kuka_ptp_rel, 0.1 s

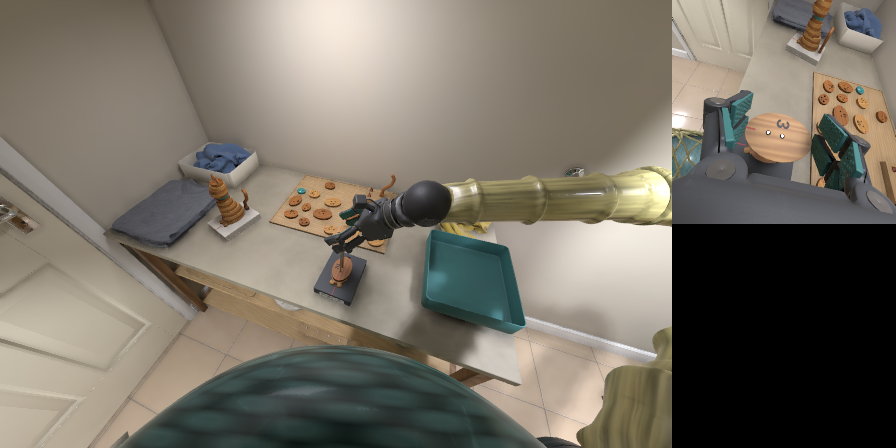R joints 107 53 75 141 75 36 27, 518 20 220, 24 70 -67, 95 -32 0, 84. Torso joints 607. Base. Head 4 46. Camera 130 5 656, 69 5 -72, 7 -100 0

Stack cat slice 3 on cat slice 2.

PTP_REL {A1 -0.21, A2 -0.04, A3 -0.12, A4 -0.02, A5 -0.40, A6 -0.08, A7 0.14}
GRIP(74.7)
